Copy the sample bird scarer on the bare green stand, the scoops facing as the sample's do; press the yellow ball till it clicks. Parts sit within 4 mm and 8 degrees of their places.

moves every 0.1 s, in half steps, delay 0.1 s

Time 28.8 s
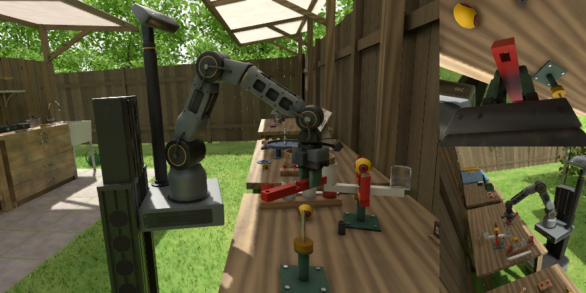C511 R562572455500600500556500417025e497484490

R474452416500442500500
R474466409499440502500
R471482405499440502500
R471492405499442502500
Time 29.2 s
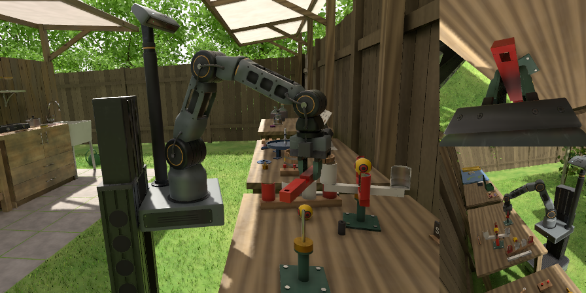C511 R558563440501600501582500443025e494484486

R474506413500452500500
R477516424500462500500
R483520446498474499500
R489516465497486501500
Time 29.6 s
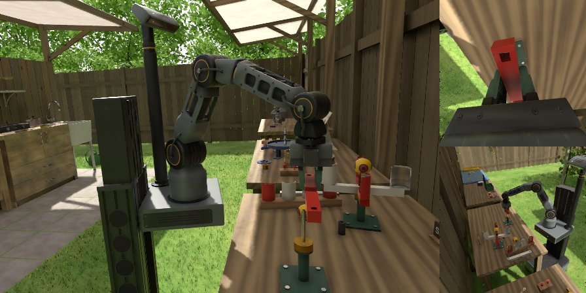C511 R551565420500600502598500478025e495488477

R495508484497494501500
hold
hold
hold
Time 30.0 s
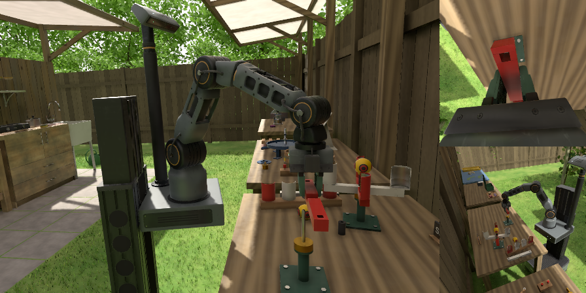C511 R550566417500600501598500482025e496489474

R490504510
R481510519
R478512520500498500500
R485512515
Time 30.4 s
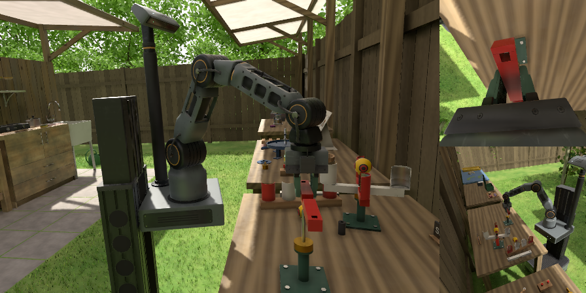C511 R548568419500600500598500482025e495488476

R492512507
R498512504
R500516500
R500522500
